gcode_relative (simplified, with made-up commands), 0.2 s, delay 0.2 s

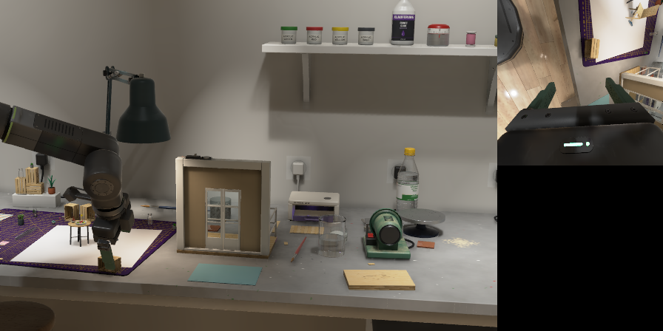R 326 -286 101, 52 11 -84, 85 1 53, 98. Base. Camera -1122 -943 624, 95 23 -21, 24 -97 1

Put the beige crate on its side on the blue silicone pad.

G91 G1 X3.7 Y7.1 Z-1.1 A-5.0 B0.4 C6.2 S94.0
